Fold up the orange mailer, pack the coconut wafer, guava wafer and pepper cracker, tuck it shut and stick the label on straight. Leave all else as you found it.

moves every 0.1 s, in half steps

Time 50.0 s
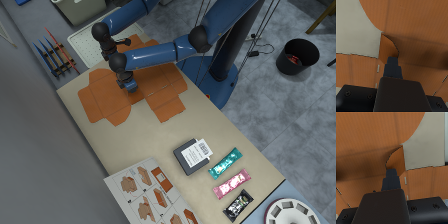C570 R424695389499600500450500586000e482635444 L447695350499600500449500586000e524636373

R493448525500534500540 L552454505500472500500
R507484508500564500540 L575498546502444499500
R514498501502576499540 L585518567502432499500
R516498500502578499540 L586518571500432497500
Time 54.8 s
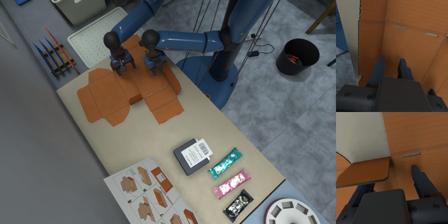C570 R431712390500600500587500549080e486638447 L476698377501600500413500450030e555649385

hold
hold
hold
R510462512498500504500 L508476493498500504500
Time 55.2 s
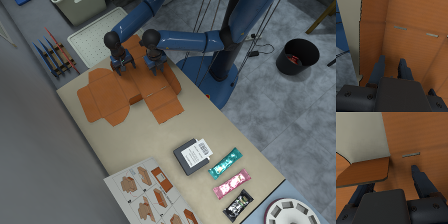C570 R432712391500600500587500549080e486638447 L477697377500600500413500450030e555649385

R520424523495500510460 L518452487495502510500
R534414542492500512460 L533452480492502512500
R549426566492500512460 L550468470492500512500
R556442586495500512500 L559484462492500512500
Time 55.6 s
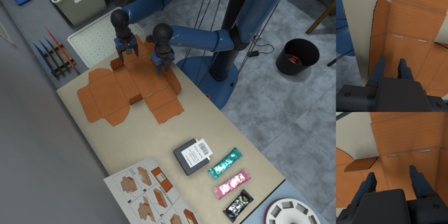C570 R440694402490599494587511548065e498646460 L485688371491599495414489451030e565651386

R557454593495500512460 L561496458492502512500
R560470596494500511473 L560502456494502511500
R561484601494502511500 L559506455494500511500
R561496604495502512500 L557510453492500512500
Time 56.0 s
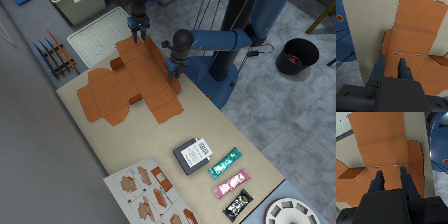C570 R453689423481598489586522547031e518651480 L498689361482598490415479452030e581650390

R561506604495500512500 L557510453492502512500
R546508574495500510500 L542506466495502510500
R520504533 L518504484
L502504496497500500500
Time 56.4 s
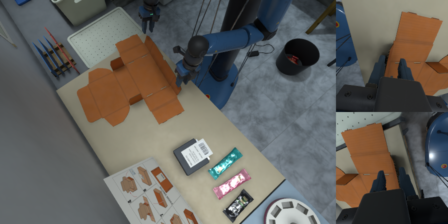C570 R461690436476596486584528546031e535648495 L506690356476596487416473454030e590648396

hold
hold
L500498500
hold
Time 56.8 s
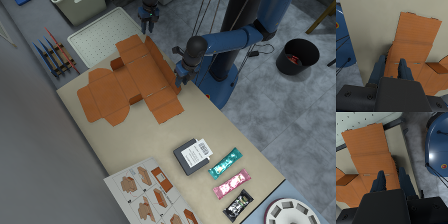C570 R461690436476596487584527546031e535648495 L505690355476596487415473454030e591648395

R504500502
hold
R500500500
hold
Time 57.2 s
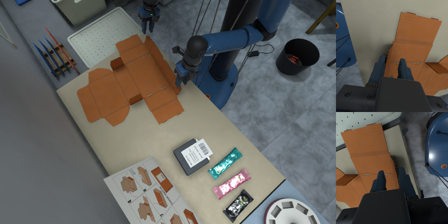C570 R461690436476596487584527546031e535648495 L505690355476596487415473454030e591648395

hold
R501526502492500518500 L505528503492498518500
R501552502483500533500 L507554505482498531500
R496558498487500525500 L500560503486500523500
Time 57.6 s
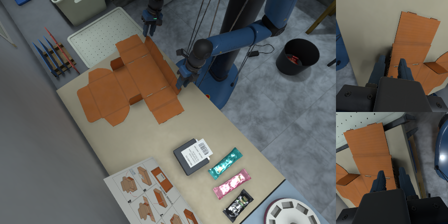C570 R461698436463591480579542544031e541646501 L506697356464591479420458456030e599646399

R482552489495494510470 L483552493494506508470
R469528479511468509500 L468528485488530495500
R466498474526442515500 L460500484475558487500
R471484470530430516500 L458484491469572482500
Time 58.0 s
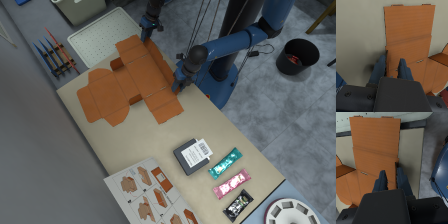C570 R455701431461590479558541570017e538647498 L498702353462590479410459488022e596647397

R480482467531426518500 L463482500469574482500
R487482464531426518500 L464482507469574482500
R493484461531426518500 L464484513469574482500
R497486457531426518500 L462488520470574484500
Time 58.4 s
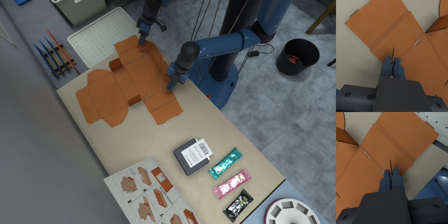C570 R452698423461590479504525597006e531649494 L490698355462590478416475548006e589649393

R502490456531426518500 L463492524471574482500
R509494455532426515500 L467494529470572481500
R516498457532428515500 L472498535469572482500
R523502462531428518500 L477502541470574484500
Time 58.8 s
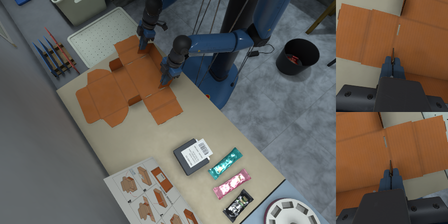C570 R454696414461590479450498586006e525650490 L483696362462590478454501589006e584650390

R525504465531426518500 L483504541470574484500
R531508468530426516500 L490508543469572482500
R535510473530428516500 L495510544469572482500
R538512480530428516500 L503512543471574482500
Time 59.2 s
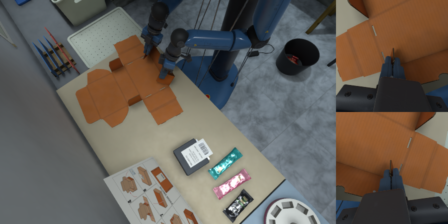C570 R461698407461590479414473543006e523650489 L481698372462590478509527596006e583650388

R538514486530426516500 L508514540471574482500
R540516492530426516500 L513516539470572484500
R539514496527432516500 L517514535471568485500
R524508497516458510500 L511508522484542490500
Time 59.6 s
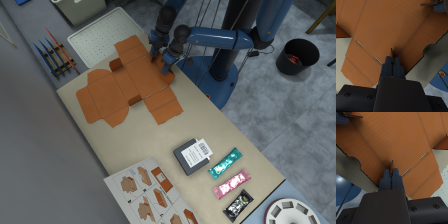C570 R469701406460590480410458489006e523650492 L485701378462590477557542571006e587650386

R512504495 L501504513496516495500
hold
hold
hold
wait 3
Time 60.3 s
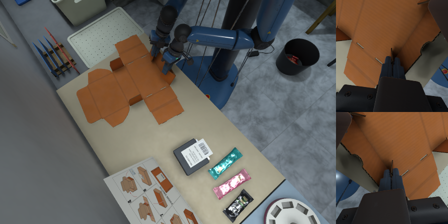C570 R469701407460590480411457487006e523650492 L485701378462590477559543569006e587650386

hold
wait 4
R501502492495502497500 L494502505507498502500
R486496491484528490500 L486496493518472508500
R469488492473556484510 L479490479529444515510
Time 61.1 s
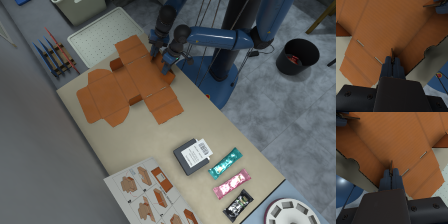C570 R467700406461590479408461503006e523650492 L484700377462590478546539580006e587650386

R459484498467572481500 L478486466531428518500
R458484510466576482500 L486486459533424519500
R460488518467576483500 L496488456533424519500
R464490526469574482500 L503490455531424518500
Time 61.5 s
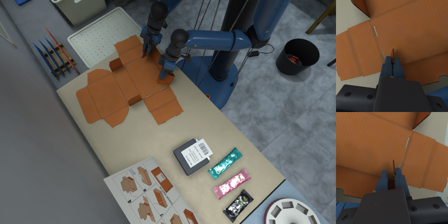C570 R459697409461590479422481560016e523650489 L481697369462590479491519598006e584650388

R468492530469574482500 L510494454531424518500
R468494528471570482528 L509494455530430516500
R451494498489542481500 L475482456521456503500
R437492464506514479500 L437468454514484488500
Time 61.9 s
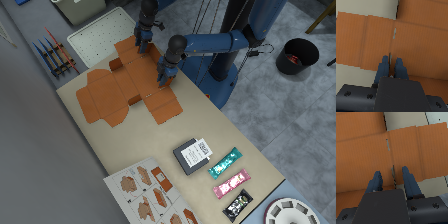C570 R450696411466592481451500587044e522651485 L479694359465592481451500587016e579651389

R455502436515502474500 L418470452511498482500
R487514418518500471500 L414480450510500481484
R518520413516500473500 L414490450508500482500
R539522416515500474500 L416494451510500484500
